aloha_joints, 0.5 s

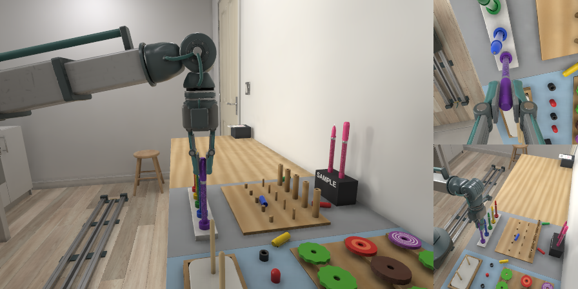R joints 8 100 126 127 0 -100 91, 745 -100 980, 0 0 -100, 99 -17 0, 14. Torso joints 596. Base. Camera 701 -599 1141, 15 96 -22, 99 -15 -2
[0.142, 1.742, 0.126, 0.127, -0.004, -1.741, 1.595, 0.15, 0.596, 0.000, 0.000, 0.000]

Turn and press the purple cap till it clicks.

[0.142, 1.733, 0.125, 0.126, -0.004, -1.733, 1.596, 0.00, 0.596, 0.000, 0.000, 0.000]
